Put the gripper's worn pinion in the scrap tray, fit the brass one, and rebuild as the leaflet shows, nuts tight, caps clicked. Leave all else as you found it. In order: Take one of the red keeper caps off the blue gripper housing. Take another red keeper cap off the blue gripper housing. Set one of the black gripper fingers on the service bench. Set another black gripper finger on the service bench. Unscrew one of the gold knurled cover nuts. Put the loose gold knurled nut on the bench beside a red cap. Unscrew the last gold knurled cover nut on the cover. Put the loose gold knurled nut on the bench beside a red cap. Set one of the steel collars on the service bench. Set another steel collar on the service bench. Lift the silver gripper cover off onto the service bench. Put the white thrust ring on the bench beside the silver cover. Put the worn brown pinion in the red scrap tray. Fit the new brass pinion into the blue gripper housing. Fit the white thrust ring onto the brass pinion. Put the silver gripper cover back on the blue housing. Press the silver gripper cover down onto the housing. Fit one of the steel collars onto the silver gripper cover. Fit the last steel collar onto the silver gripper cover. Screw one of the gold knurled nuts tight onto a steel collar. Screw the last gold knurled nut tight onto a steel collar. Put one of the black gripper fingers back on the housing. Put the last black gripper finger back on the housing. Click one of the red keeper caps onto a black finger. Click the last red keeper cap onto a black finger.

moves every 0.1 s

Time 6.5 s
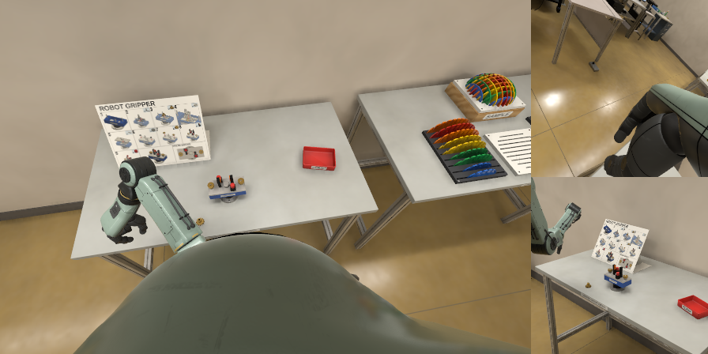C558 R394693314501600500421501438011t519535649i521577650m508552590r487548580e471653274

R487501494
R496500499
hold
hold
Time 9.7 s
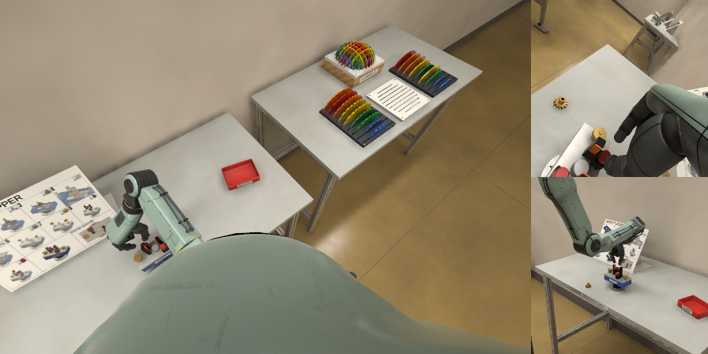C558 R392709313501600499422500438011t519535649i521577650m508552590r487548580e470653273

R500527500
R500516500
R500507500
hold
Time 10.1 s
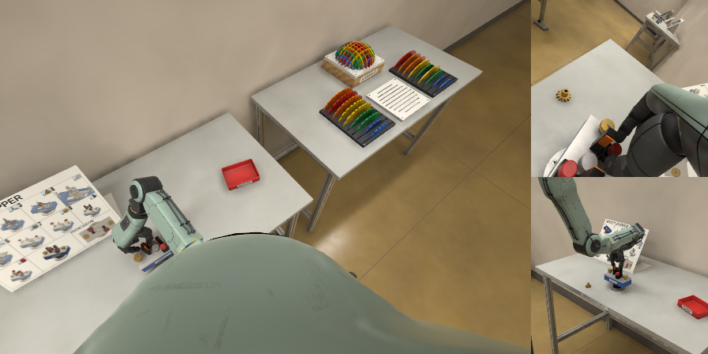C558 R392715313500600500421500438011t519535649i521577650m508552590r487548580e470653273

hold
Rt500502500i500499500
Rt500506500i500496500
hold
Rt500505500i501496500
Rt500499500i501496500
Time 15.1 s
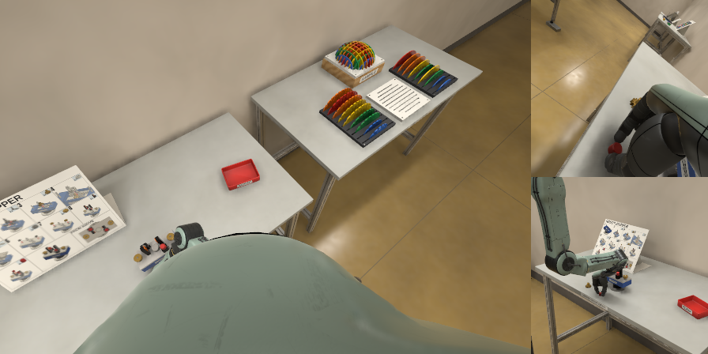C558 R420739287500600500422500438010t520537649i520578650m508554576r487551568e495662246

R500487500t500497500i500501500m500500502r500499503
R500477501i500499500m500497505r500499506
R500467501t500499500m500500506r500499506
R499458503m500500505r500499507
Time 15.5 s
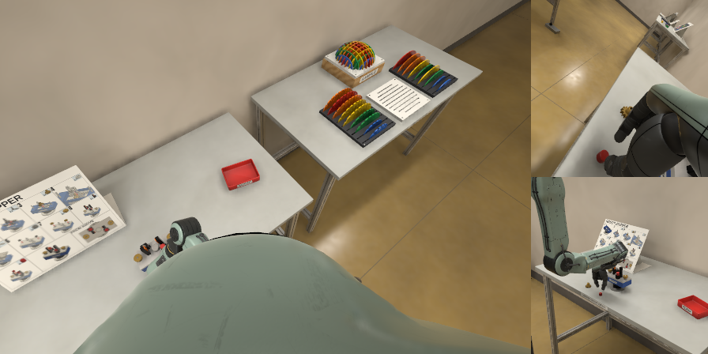C558 R420727288499600500422500438011t519535649i520578650m508552581r487550573e496662245

R498452505m500500503r500499506
R496450510m499502505r500499505
R493453516m499502504r500499503
R487463527m500501504
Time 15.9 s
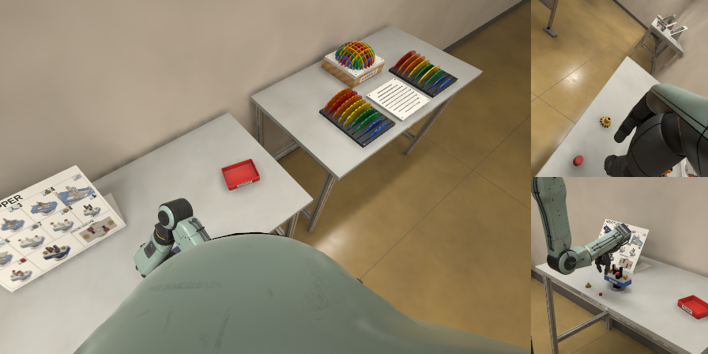C558 R418706293499600500422500438012t519535649i521578650m508554586r487549579e493662248

R483475537m500500502
R481490544
R481505544m500499502
R487521529
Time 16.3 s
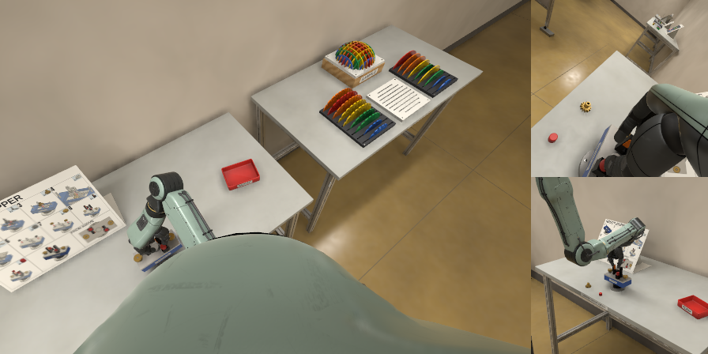C558 R410704311500600499422499438011t519535649i521577650m508553588r487548580e482658264

R495531512
R500528502
R500517499m500500501
R500508499
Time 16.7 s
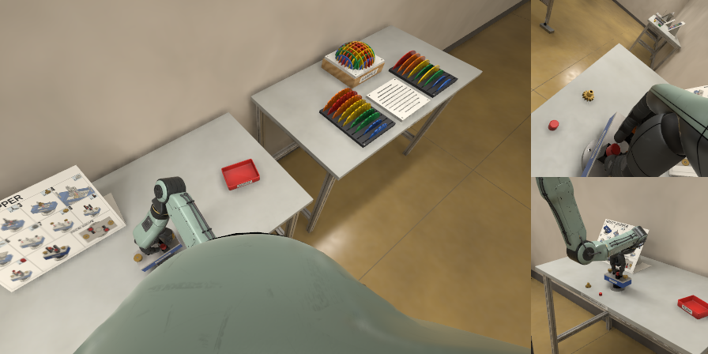C558 R409715313500600499422500438011t519535649i521577650m508553589r487548580e480658267

R500503500
hold
hold
Rt500501500i500499500
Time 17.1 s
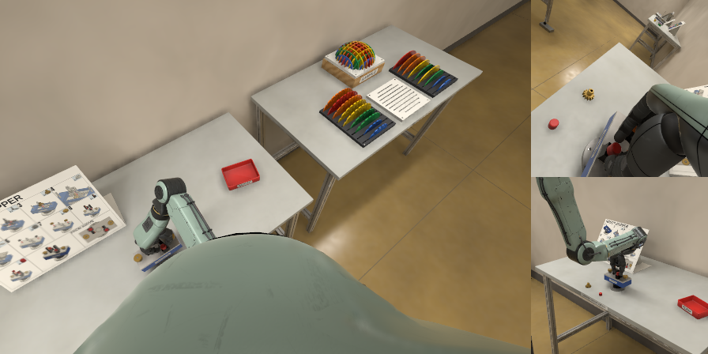C558 R409715312500600500422500438011t519535649i521577650m508553590r487548580e481658266

Rt500505500i500495500
hold
Rt500504500i501495500
Rt500499500i501495500
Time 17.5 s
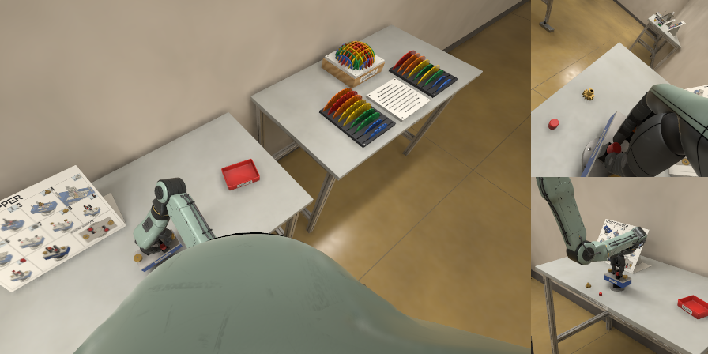C558 R409715312500600500422500438005t520538649i521573650m508553590r487548580e481658266

Rt500503499i500497499
Rt501509497i501492497m500500497r500500498
Rt501516495i502488495m500499496r500500496
Rt501516495i502486495
R500500500500499500500m500500496r500500496
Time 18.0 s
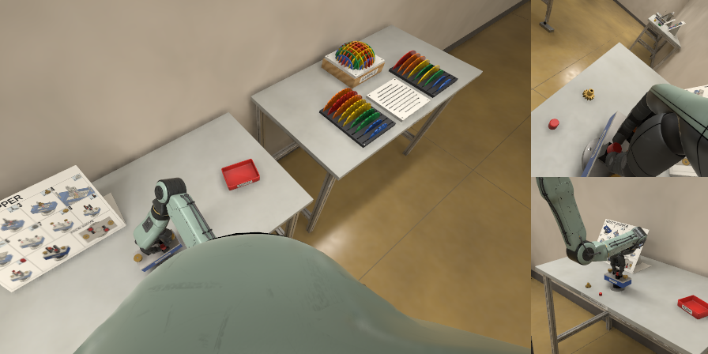C558 R409715312500600500422500438003t519540648i521571650m508552586r487548576e481658266

R500499500500498500500t502514496m500500496r500500497
R499496501500498500500m500500496r500500497
R498492502500498500500m500500496r500501497
R499490501
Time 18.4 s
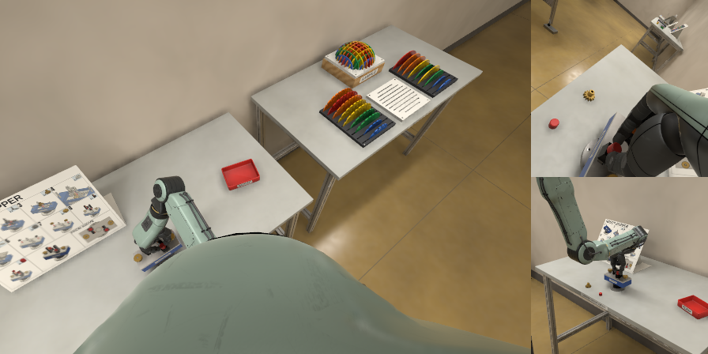C558 R409713313500600500424500435003t520540648i521571650m508552582r487549573e480657267

R500488500m500500496r500501497
R501479500
R504474502500501500500i502487496m500500497r500501497
R520479509500507500500
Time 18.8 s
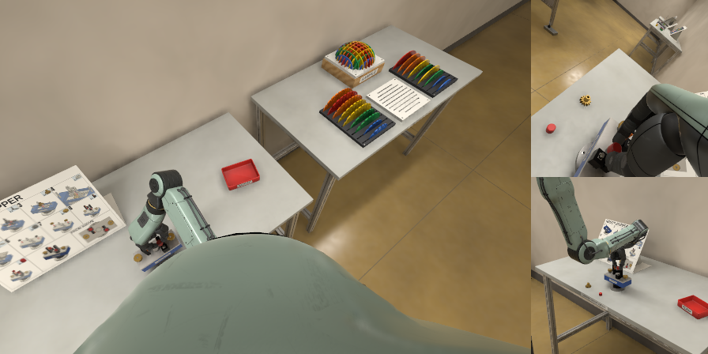C558 R409705313499600500423500436003t520540648i521571650m508552578r487550569e480657268

R537487516499513499500m500501498r500501498
R544494519499516499500
R544498519500518500500
R540501518500518500500
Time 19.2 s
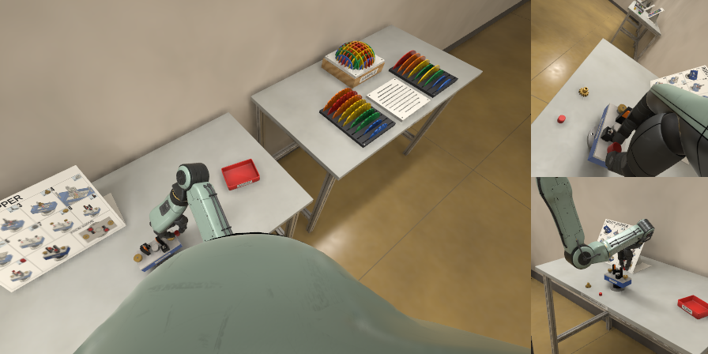C558 R426701321499600500411499455003t520540648i521572650m508553576r487551567e488659263

R537504517500518499500
R533513515500519498500
R529523514500519499500
R523533510500518499500
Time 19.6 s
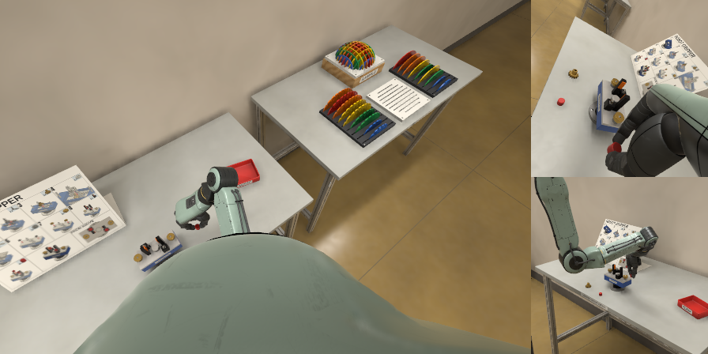C558 R441706328499600499402499482003t520540648i521572650m508553576r487551567e494661257

R517540507501518499500
R511547505501518499500
R508551503501516499500
R504548501501510499500
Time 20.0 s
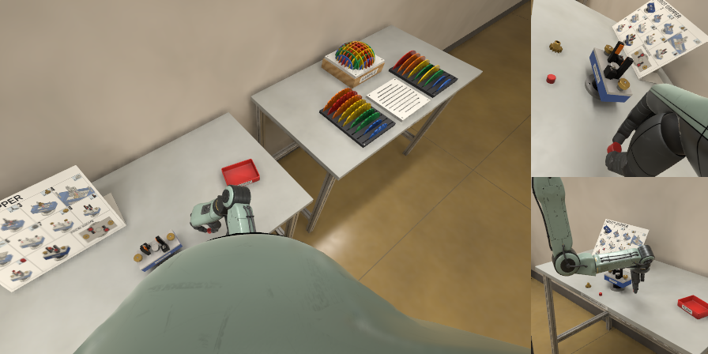C558 R446726331500600499400500508003t520540648i521572650m508553576r487551567e496662251

R502543500501504500500
R501530500
R501517499
R500508499
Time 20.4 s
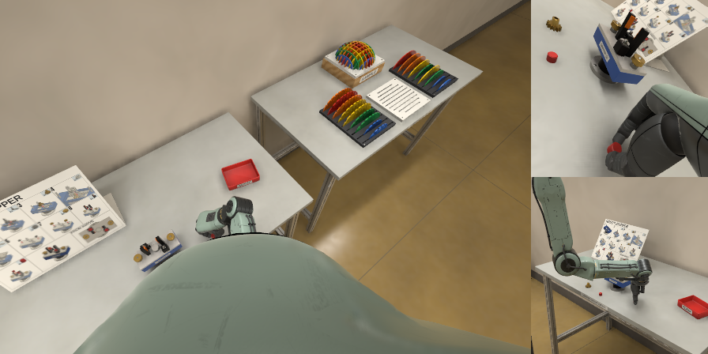C558 R447739331500600499401500511003t520540648i521572650m508553576r487551567e496662251

hold
hold
hold
hold
Rt500507498i501493498
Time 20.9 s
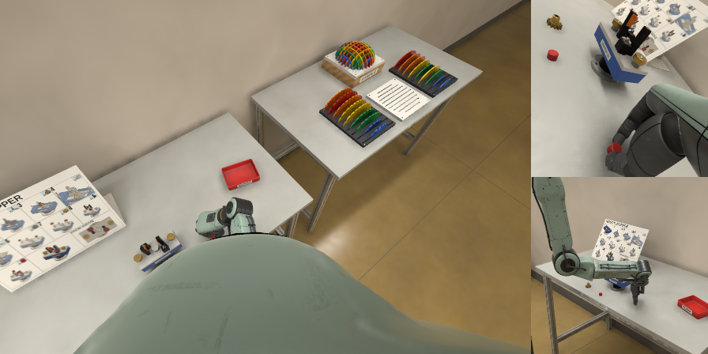C558 R447740331500600500401500511003t520540648i521571650m508553576r487551567e496662251

Rt500501500i500500501
Rt500499500i500501500
hold
Rt500500499i500501499
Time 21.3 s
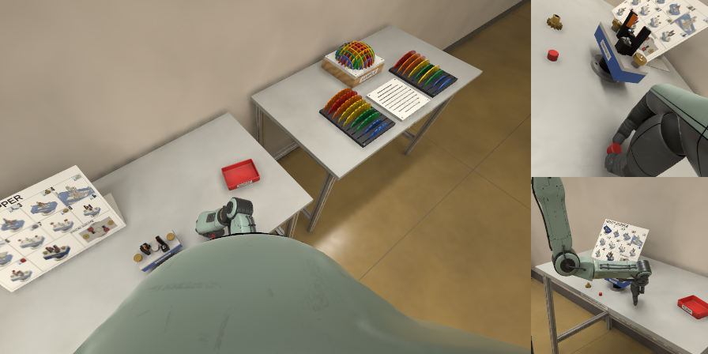C558 R447739331499600500401500511006t520538649i521572650m508553576r487551567e496662251

Rt500499500i499502500
R500500500t500498500i499504500
R500499500
R500494500
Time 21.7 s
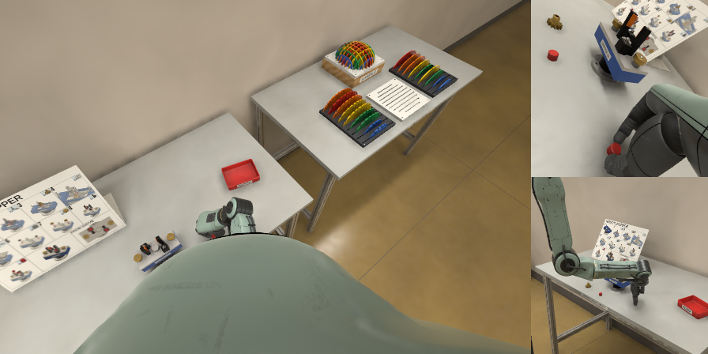C558 R447739331500600500401500511009t520536648i521575650m508553576r487551567e496662251

R500487500500501500500m500501504r500499504
R500476500500502500500i500501500m500499505r500497507
R499466500500503500500m500499510r500498509
R497458499500508500500r500499507
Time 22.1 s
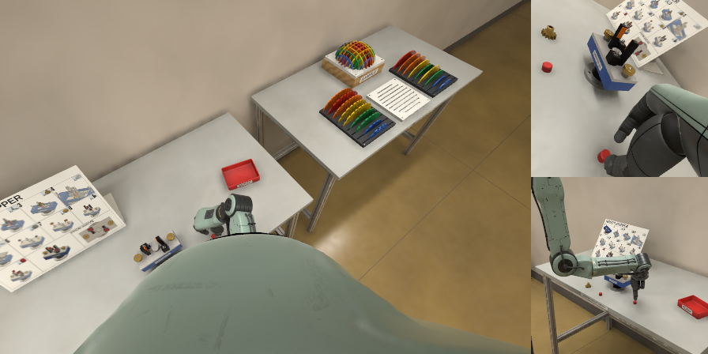C558 R447729331500600500401500514010t520536648i521577650m508552581r487548574e497662248

R495454498500514500500r500500505
R491455497501517501500m499500503r500500503
R488460496501518501500m499500503
R483466495500518501500
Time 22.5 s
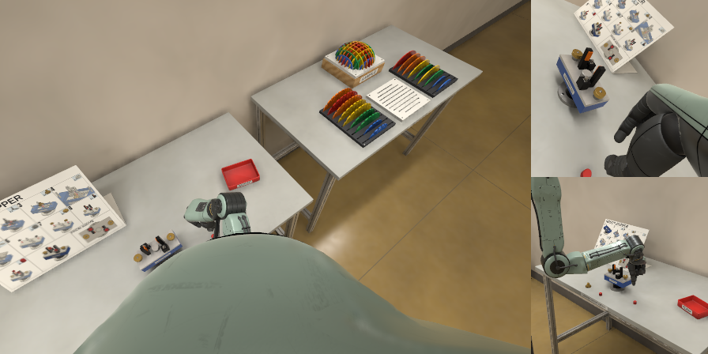C558 R443710329499600502407499537010t520536648i521577650m508552588r487548579e499662240

R477472493500518501500m500500502
R471482491500518501500
R467492489501518501500
R465497488501518501500
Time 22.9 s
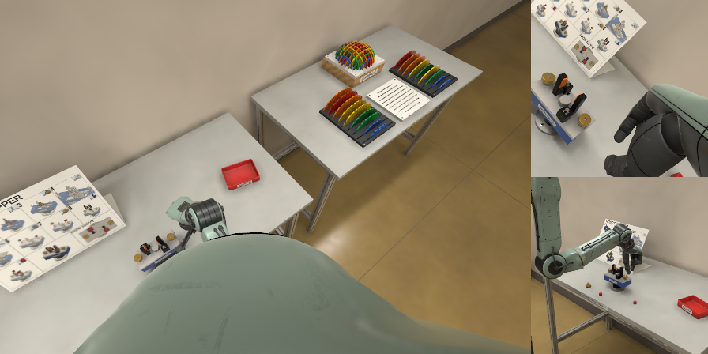C558 R431702325499600502421498561010t520536648i521577650m508552589r487548579e501662237

R463499488500517502500
R461501488501516502500
R459502487501515501500
R463508488500511501500
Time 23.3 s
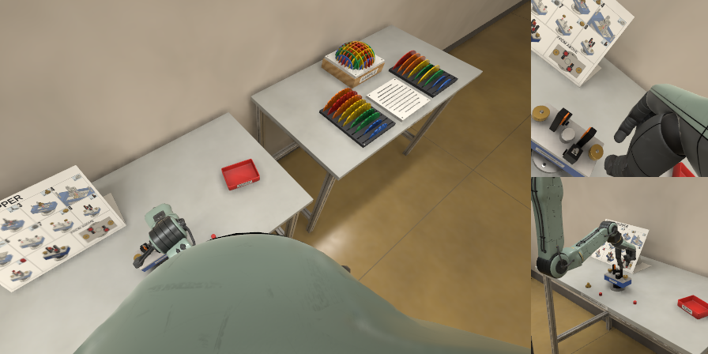C558 R414702320498600504439496579010t520536648i521577650m508552589r487548579e500662240

R472519490500506501500
R484522494500503501500
R494519498
R500511500
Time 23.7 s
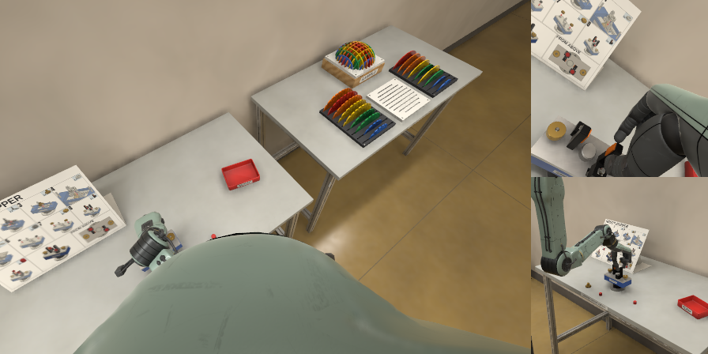C558 R406710317498600504444496583010t520536648i521577650m508552589r487548579e498662243

hold
R501501500
hold
R500500500
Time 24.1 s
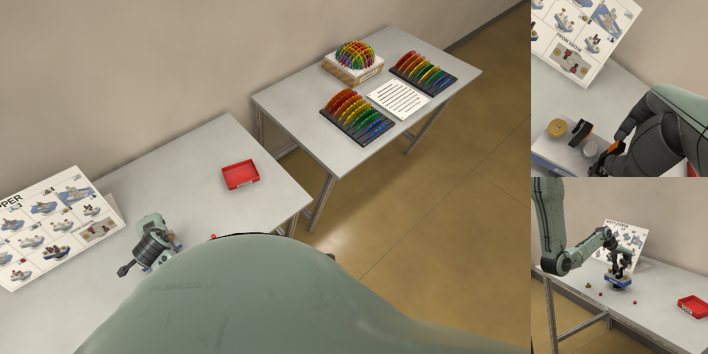C558 R406711317498600504444496583010t520536648i521577650m508552589r487548579e498662242

hold
R501500501
R502500502
R501500501
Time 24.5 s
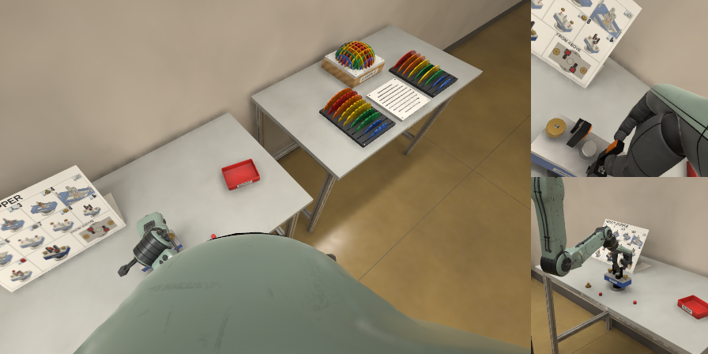C558 R406711317498600504444496583010t520536648i521577650m508552589r487548579e498662242

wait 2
Rt500499500i500501500
Rt500503500i500497500
Rt500504500i500496500
hold
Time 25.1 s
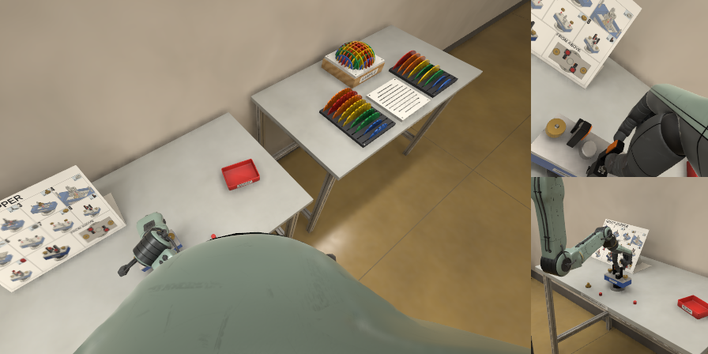C558 R406711317498600504444496583006t520538648i521575650m508552589r487548579e498662242

Rt500504500i500496500
Rt500503500i501496500
Rt500503500i501496500
Rt500499500i501496500
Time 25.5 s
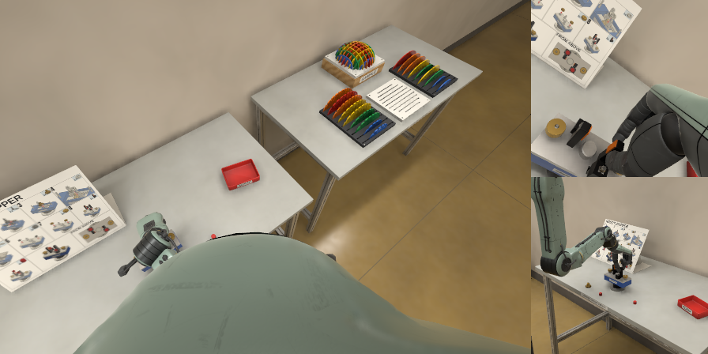C558 R406711317498600504444496583002t520541649i522572650m508552589r487548579e498662242

Rt500503499i500497499
Rt501508498i501493498m500500497r500501497
Rt501513496i501490496m500500496r500500496
R500496500
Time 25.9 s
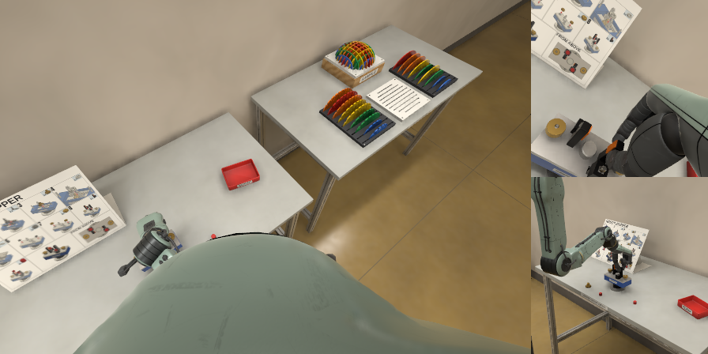C558 R406711317498600504444496583000t520542648i522570650m508552586r487549576e498662242

R500490500t501512496i502488496m500500496r500500497
R500478500m500500496r500500497
R500467500t501511497m500500496r500500497
R492464504m500500496r500501497
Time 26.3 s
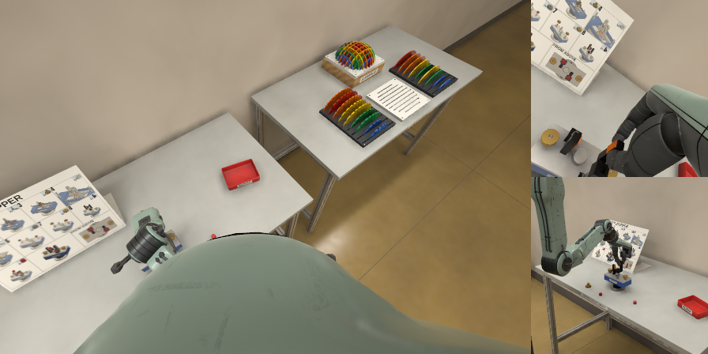C558 R406700317497600504444495583000t520542648i522570650m508552582r487549573e497662243

R480468511m500500496r500501497
R467478518
R457490524i501489496m500500497r500501497
R454502525
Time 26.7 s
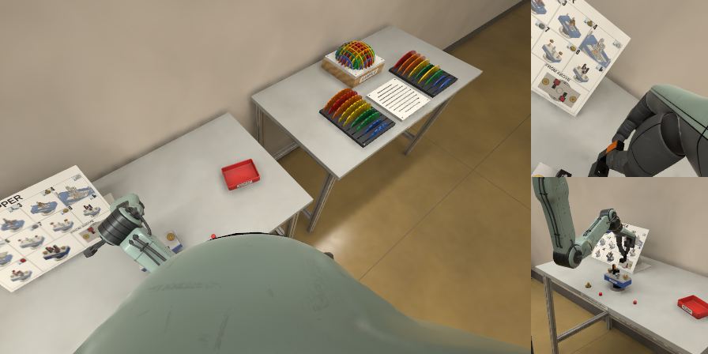C558 R390692326498600503444496583000t519542648i522570650m508553578r487550569e483660253

R457511524t502512496m500501498r500501498
R465524519
R475538513
R485548508m500501499r500501499
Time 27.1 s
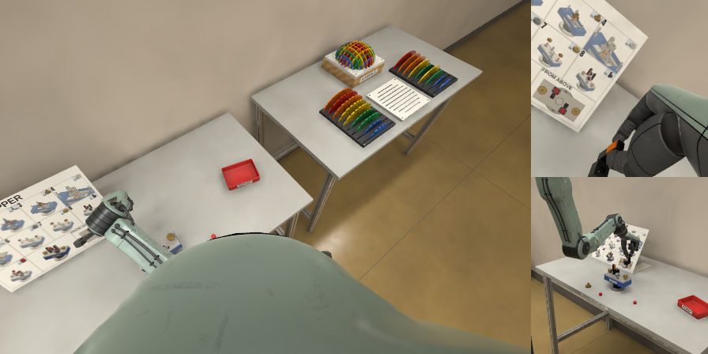C558 R376705333499600503444497583000t520542648i521570650m508553577r487551568e470656261

R491551505
R496550502
R499545500
R501534500
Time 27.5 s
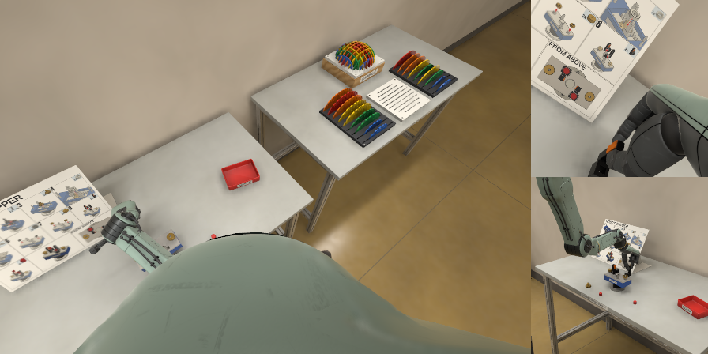C558 R374726334498600503444497583001t520542648i521570650m508554576r487552567e467655263

R501522499
R501511499
R501504500
hold
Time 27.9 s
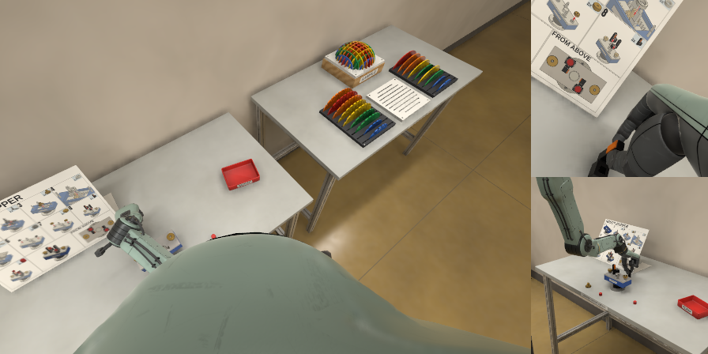C558 R374730334498600504444496583001t520542648i521570650m508554576r487552567e466655263

hold
Rt502511497i501490497
Rt501505499i501495499
Rt500499500i500500499
Ri500501500
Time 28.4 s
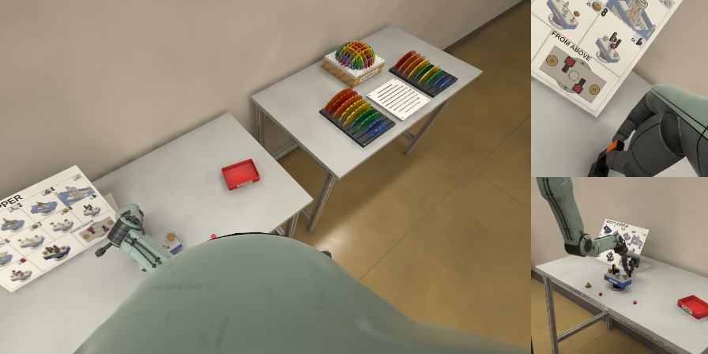C558 R374730334498600504444496583002t519541648i521570650m508554576r487552567e466655263

hold
Rt500499500i500501500
Ri500501500
Rt500498500i499502500
hold
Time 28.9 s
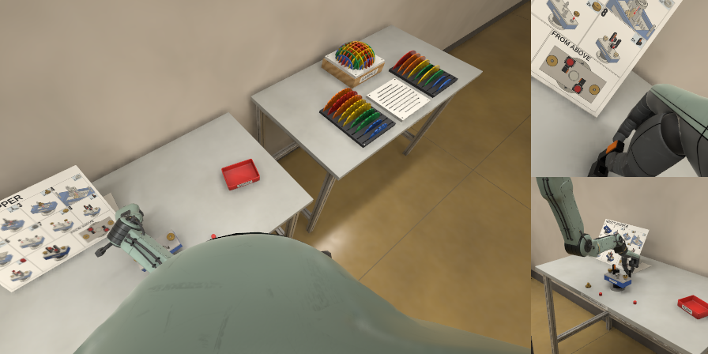C558 R374730334498600504444496583006t519539648i521573650m508554576r487552567e466655263

Rt500498500m500498503r500499504
Ri500502500m500499504r500499506
R500496500m500499509r500499506
R500491500m500501506r500499507
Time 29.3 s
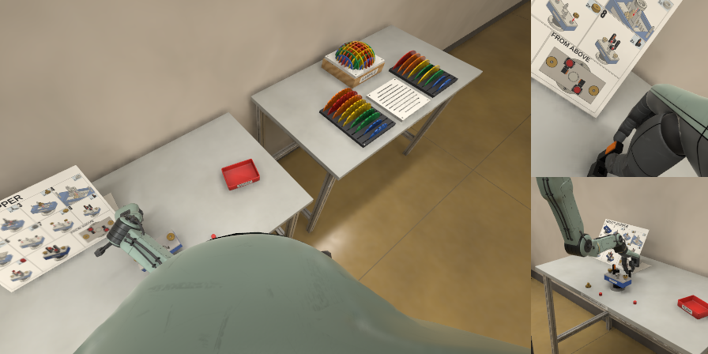C558 R374729334497600504444496583007t519538648i521575650m508553582r487550573e466655263

R500482499t501499500m500500504r500499506
R501473499m500500503r500498505
R502464498t500499500m500500503r500499503
R504456495
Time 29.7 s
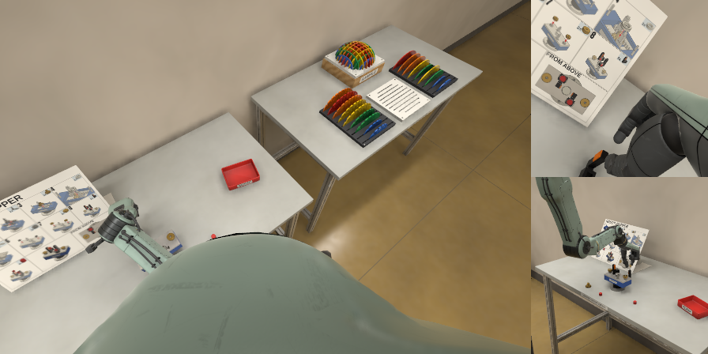C558 R375715333497600504444495583008t520537648i521576650m508553586r487548579e469656262

R509455488500499500500m500500503
R516459481
R522471473
R527485466m500500501
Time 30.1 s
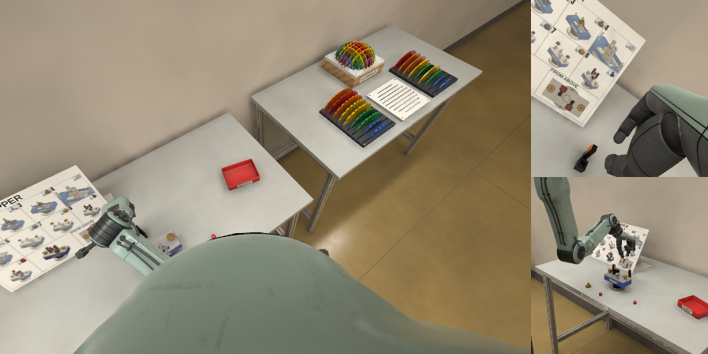C558 R383700324496600504443494582008t519537648i521576650m508553589r487549580e476659256

R531496462
R531503461
R524514469
R514526483
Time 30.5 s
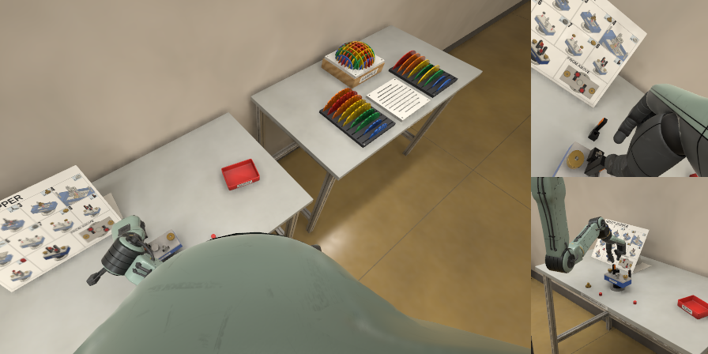C558 R394703310497600504443494582008t519537648i521576650m508553589r487549580e491662246

R506528493
R502522498
R500512500
hold
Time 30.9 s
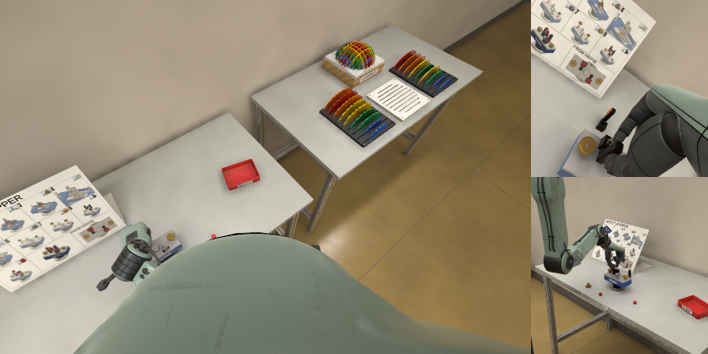C558 R396711309497600504443495582008t519537648i521576650m508553589r487549580e494662244

hold
hold
hold
R499500500
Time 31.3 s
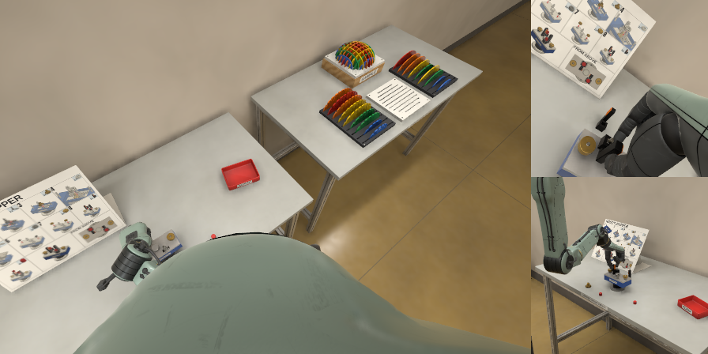C558 R395711309497600504443495582008t519537648i521576650m508553589r487549580e494662244

R498500499
hold
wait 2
Rt500502500i500497500
Rt500504500i500496500
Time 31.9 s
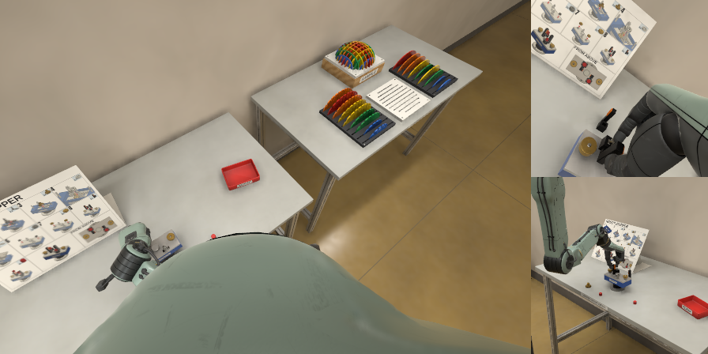C558 R395711308497600504443495582008t519537648i521575650m508553589r487549580e494662244

Ri500496500
Rt500503500i501495500
Rt500503500i501496500
Rt500499500i500499500
